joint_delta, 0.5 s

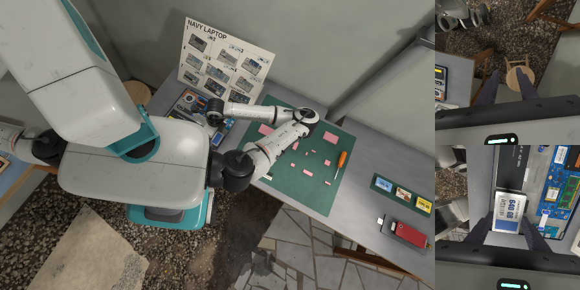R joints 70 48 -93 136 -112 87 23, 283 -157 32, -1 1 -100, 91 -41 -1, 69. L joints 83 86 -66 120 99 -105 -145, 340 401 216, 0 0 -100, -1 100 0, 42. Torso joints 386. Base. Camera -73 -191 940, 33 1 -95, 12 -99 3

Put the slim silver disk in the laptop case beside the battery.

R519500517515527520508518 B500500500
